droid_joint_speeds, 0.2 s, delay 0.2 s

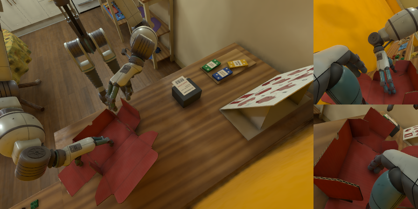R joints 36 31 -28 81 75 -83 -81, 629 -212 14, 6 1 -100, -12 99 1, 119, tips 21 -23 147, 29 137 148, 6 138 147. L joints 13 19 -14 119 59 -57 -36, 554 15 183, 30 -44 -85, -45 72 -53, 85, tips 21 -5 153, 30 -110 155, 6 -111 154. Torso joints 561. Base. Camera 952 35 688, -49 18 -85, 50 86 -11

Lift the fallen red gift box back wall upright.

[0.00, 0.00, 0.00, 0.00, 0.00, 0.00, 0.00, 0.00, 0.000, -0.008, -0.003, 0.000, 0.005, 0.002, 0.000, 0.000, 0.000, 0.70, -0.05, -0.45, -0.57, -0.23, -0.56, -0.01, 0.28, 0.000, 0.000, 0.000, 0.000, 0.000, 0.000, 0.000, 0.000, 0.000, 0.000, 0.000, 0.000, 0.00]
